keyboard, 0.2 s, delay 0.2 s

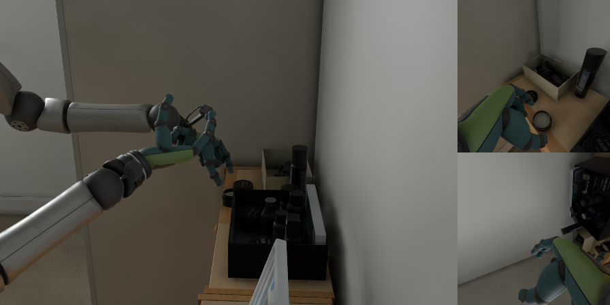R -76 304 974, 25 -74 62, 86 46 21, 71, tips 15 4 124, 23 90 126, 6 91 125, -10 40 66, -21 39 59. L -14 554 1234, 43 88 -18, -39 0 -92, 40, tips 15 -9 125, 15 -84 125, 6 -44 74, -10 -40 66, -21 -39 60. Camera 638, 0 37 93, 100 0 0

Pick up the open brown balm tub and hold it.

L> d4 f17 w2
